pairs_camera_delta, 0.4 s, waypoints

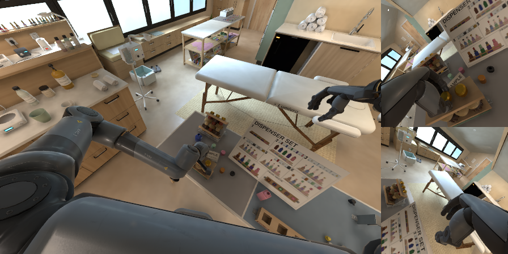R 464 -55 461, 0 60 80, 8 -79 60, 40, tips 16 19 124, 26 75 124, 6 75 125, -13 40 67. L 59 159 664, 0 60 80, -52 68 -51, 21, tips 17 -27 123, 25 -64 124, 6 -65 124, -13 -40 63. Base. Camera 1649, 0 -61 -79

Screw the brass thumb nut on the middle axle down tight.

R: position x=+0 y=+0 z=-1 grip=+1 thumb thumb_x=+0 thumb_y=+0 thumb_z=+0 index index_x=+0 index_y=+1 index_z=+0 middle middle_x=+0 middle_y=-1 middle_z=-1 ring ring_x=+0 ring_y=+0 ring_z=+0 | L: position x=-1 y=+1 z=-2 rotation rx=-0.2 ry=+26.0 rz=+34.4 grip=-15 thumb thumb_x=+0 thumb_y=-6 thumb_z=-2 index index_x=+0 index_y=+3 index_z=-1 middle middle_x=+0 middle_y=+5 middle_z=-2 ring ring_x=+0 ring_y=+0 ring_z=-3
